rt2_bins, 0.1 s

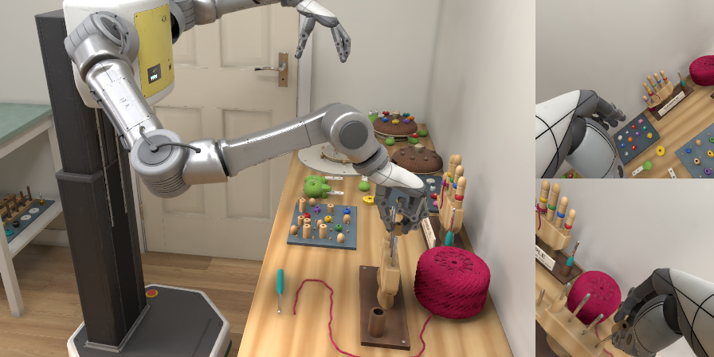R 777 -400 225, 2 1 -100, 97 24 2, 10, tips 17 38 134, 26 64 135, 7 65 134, -12 47 60. L 556 85 440, 0 0 -100, -100 0 0, 104, tips 9 10 133, 25 -112 135, 6 -113 135, -11 -113 131. Base. Camera 720 -1289 731, -20 88 -43, 98 22 0

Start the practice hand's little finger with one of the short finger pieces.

0 127 127 126 130 128 128 255 128 128 128 128 128 128 128 128 128 128 128 128 128 128 128 128 128 128 0 128 128 128 128 128 128 128 128 128 128 128 128 128 128 128
